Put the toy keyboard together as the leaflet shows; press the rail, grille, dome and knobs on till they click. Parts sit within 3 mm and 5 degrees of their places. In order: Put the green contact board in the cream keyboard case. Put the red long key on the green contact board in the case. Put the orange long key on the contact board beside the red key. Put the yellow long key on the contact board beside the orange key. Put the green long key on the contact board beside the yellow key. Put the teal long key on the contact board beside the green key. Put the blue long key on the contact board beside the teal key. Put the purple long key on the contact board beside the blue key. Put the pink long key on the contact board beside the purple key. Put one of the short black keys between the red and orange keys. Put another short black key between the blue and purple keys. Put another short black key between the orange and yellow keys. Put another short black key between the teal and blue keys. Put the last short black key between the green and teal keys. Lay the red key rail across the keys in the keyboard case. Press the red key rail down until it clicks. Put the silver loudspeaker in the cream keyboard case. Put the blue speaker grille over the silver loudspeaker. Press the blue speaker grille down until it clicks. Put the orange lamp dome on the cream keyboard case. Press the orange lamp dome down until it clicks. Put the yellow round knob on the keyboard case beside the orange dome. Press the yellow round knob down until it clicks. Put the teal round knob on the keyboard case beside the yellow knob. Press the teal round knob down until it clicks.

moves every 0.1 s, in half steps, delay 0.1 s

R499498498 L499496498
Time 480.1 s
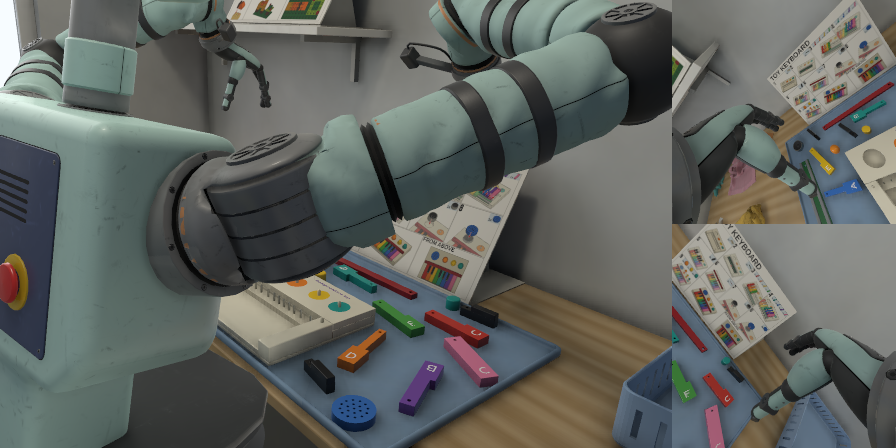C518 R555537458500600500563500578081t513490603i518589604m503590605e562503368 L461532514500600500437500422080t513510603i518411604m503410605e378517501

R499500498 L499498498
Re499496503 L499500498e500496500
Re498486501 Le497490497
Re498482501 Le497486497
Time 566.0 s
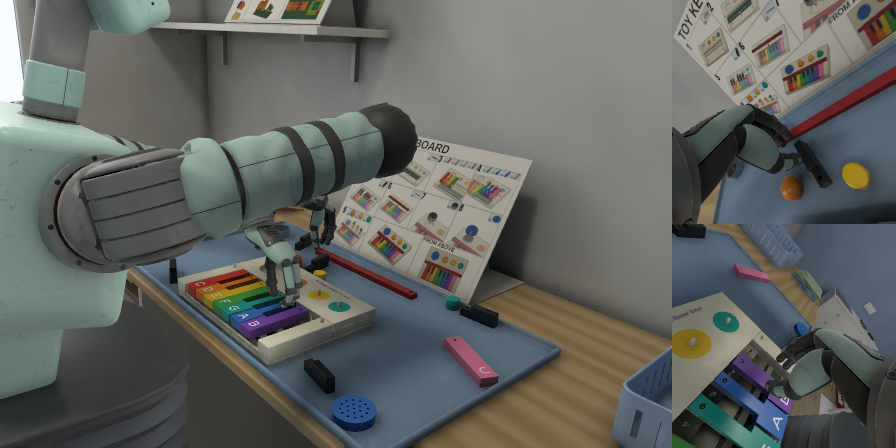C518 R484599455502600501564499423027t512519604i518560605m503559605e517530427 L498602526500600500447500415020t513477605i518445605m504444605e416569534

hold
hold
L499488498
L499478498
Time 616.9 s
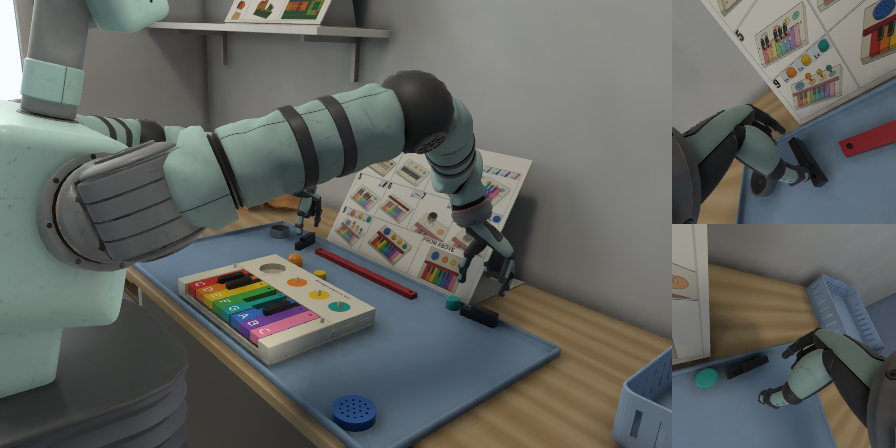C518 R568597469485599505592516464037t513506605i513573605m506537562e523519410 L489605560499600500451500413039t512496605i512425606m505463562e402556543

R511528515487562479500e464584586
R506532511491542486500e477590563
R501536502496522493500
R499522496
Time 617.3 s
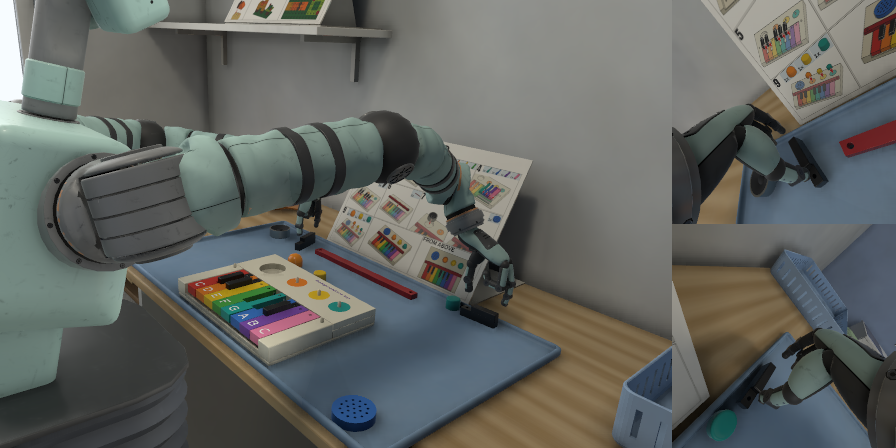C518 R571603472499600501573501431037t513506605i513573605m506537562e517532426 L489606560499600500451499413039t512496605i512425606m505463562e402556543

R496504495499502498500
hold
hold
hold
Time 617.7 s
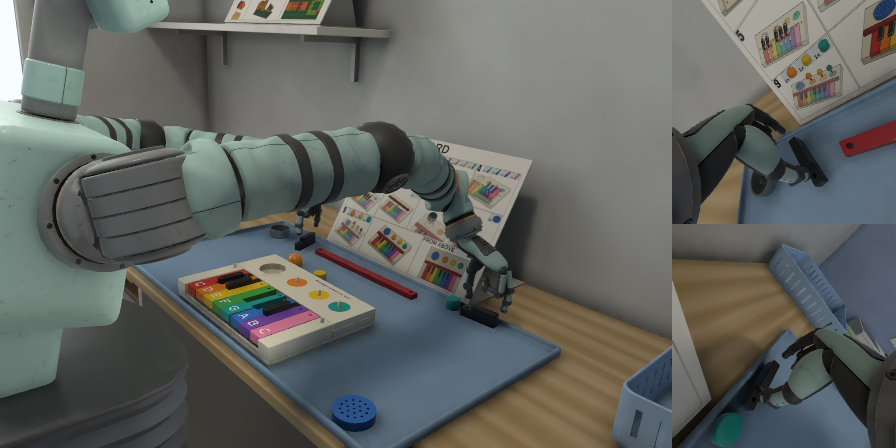C518 R571605472500600500571500429037t513506605i513573605m506537562e516536428 L489605560499600500451500413039t512496605i512425606m505463562e402556543

hold
hold
R498496494
hold
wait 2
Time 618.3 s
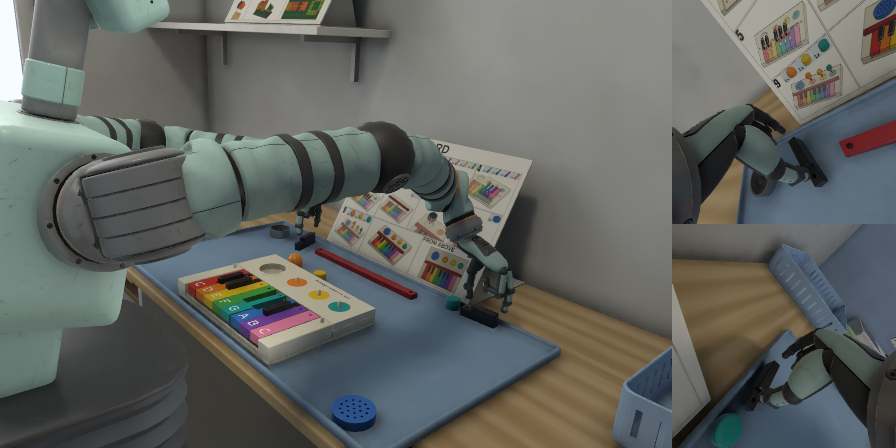C518 R571605472500600500571500430037t513506605i513573605m506537562e516536428 L489605560499600500451500413039t512496605i512425606m505463562e402556543

R499506496
R498514494498500501500
R498516494
R497514497t500502500i500498500
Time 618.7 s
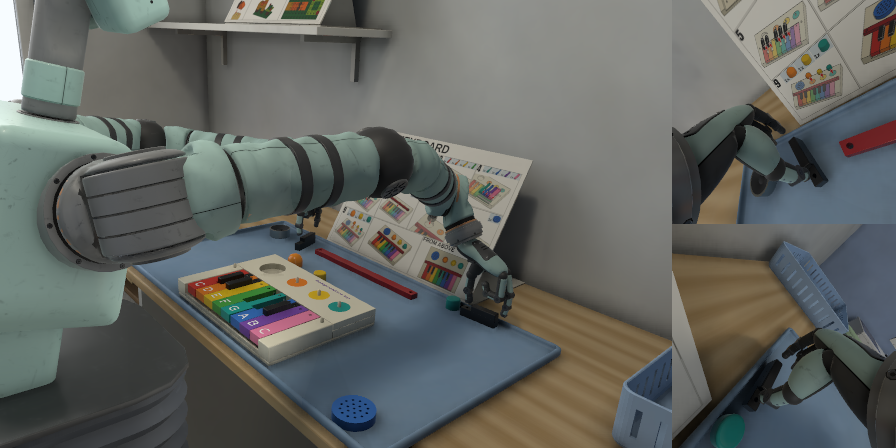C518 R571607472500600500571500430037t513506605i513573605m506537562e516538429 L489605560499600500451500413039t512496605i512425606m505463562e402556543

R497506497t500504500i500496500
Ri500496500
Rt500504500i500496500
Rt500504500i500495500
hold
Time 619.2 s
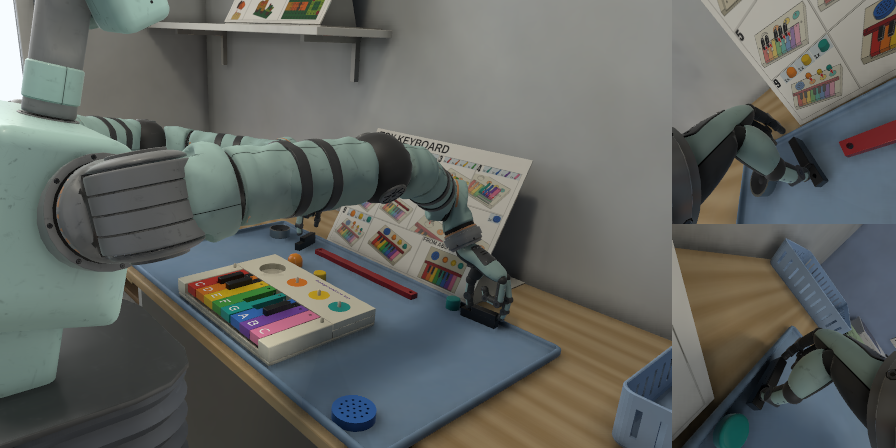C518 R571610472500600499571500430031t513509605i513569605m506537562e516539429 L489605560499600500451500413039t512496605i512425606m505463562e402556543

Rt500501500i500498500
Rt501508499i501492499m500500499
Rt501514498i502486498m500500497
Rt501517498i502484498
R497494497t501518497i502483497m500500497
R497474497i501483497m500500497
R496450495502496499500
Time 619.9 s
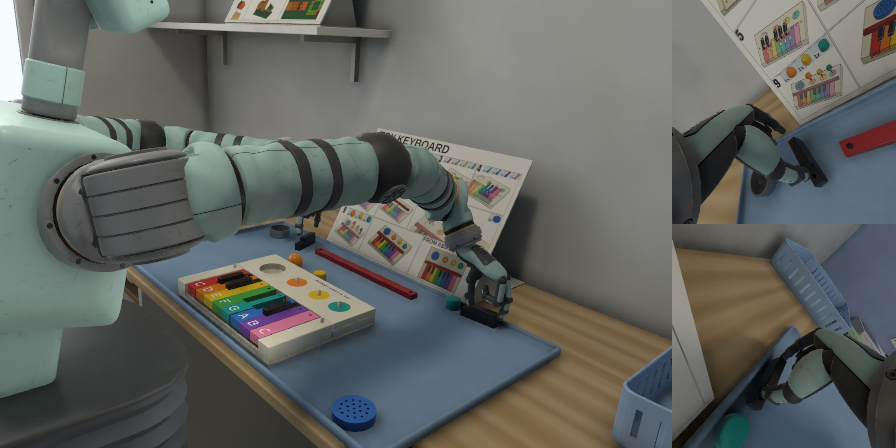C518 R571610472500600499571500430028t513511604i514567605m506537560e516539429 L489605560499600500451500413039t512496605i512425606m505463562e402556543

R487432494503482503500m500500497
R472426493507464508500
R459446493509446514500
R451474493508432518500m500500498
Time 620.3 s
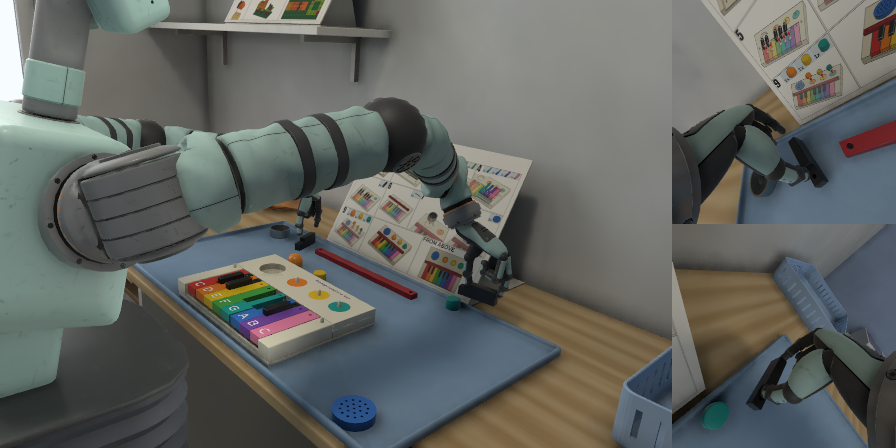C518 R569597472497600502580503440028t513511604i513567605m506537556e519525421 L489605560499600500451499413039t512496605i512425606m505463562e402556543

R449490494506426519500e525474430
R449492494505424520500
R447492495501422521500m500501498
R446492495498422520500
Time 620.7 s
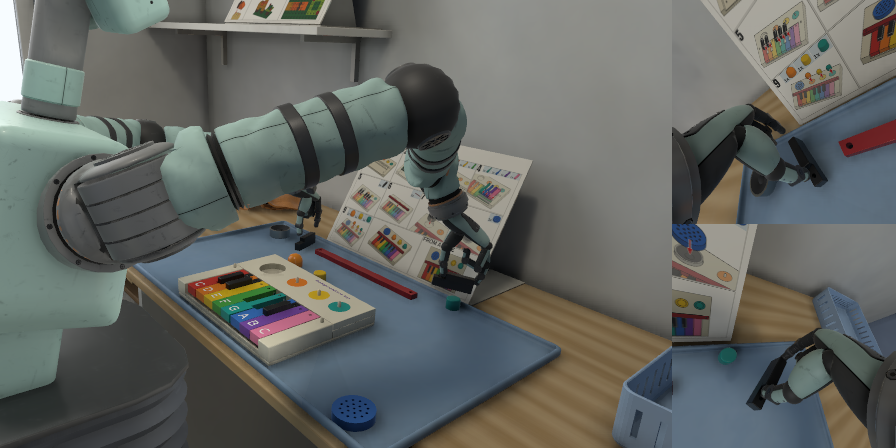C518 R557594471483599501598517490028t513511604i513567605m506537554e525517405 L489605560499600500451499413039t512496605i512425606m505463562e402556543

R446492497498424518500
R444494498495424516500
R444494498494422515500
R444494498494420513500
